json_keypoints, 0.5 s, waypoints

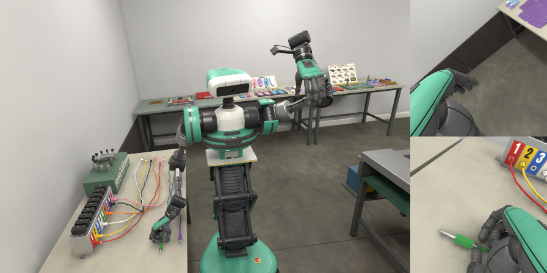R 362 -417 825, 34 -1 -94, -2 -100 0, 7, tips 18 31 107, 18 63 108, 6 43 74, -10 40 66, -22 39 59. L 407 223 1500, 0 0 -100, -100 0 0, 96, tips 15 12 123, 21 -106 124, 4 -106 125, -13 -107 122, -28 -104 102. Base. Camera 1262 -183 1766, -91 3 -40, 7 99 -9
{"right": {"points": [320.8, -416.0, 937.4, 362.1, -403.8, 824.6, 361.5, -430.8, 824.7], "thumb": [17.6, 31.0, 106.7], "index": [17.9, 62.8, 107.8], "middle": [5.8, 43.3, 73.9], "ring": [-10.0, 40.2, 65.9], "little": [-21.5, 39.1, 59.4]}, "left": {"points": [407.4, 222.7, 1619.9, 349.0, 222.6, 1500.1, 465.0, 222.8, 1499.7], "thumb": [15.0, 12.0, 123.1], "index": [21.1, -105.7, 124.2], "middle": [4.0, -106.2, 125.3], "ring": [-12.6, -106.9, 121.5], "little": [-28.2, -104.4, 102.2]}, "base": [0.0, 0.0, 0.000]}

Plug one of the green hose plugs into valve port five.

{"right": {"points": [322.8, -417.1, 925.2, 363.9, -404.3, 812.4, 363.3, -431.6, 812.4], "thumb": [17.7, 31.2, 106.7], "index": [18.0, 63.0, 108.0], "middle": [6.2, 43.2, 73.5], "ring": [-10.0, 40.2, 66.1], "little": [-21.0, 39.5, 59.2]}, "left": {"points": [406.8, 222.8, 1620.1, 348.4, 222.8, 1500.3, 464.4, 222.9, 1499.9]}, "base": [0.0, 0.1, 0.000]}
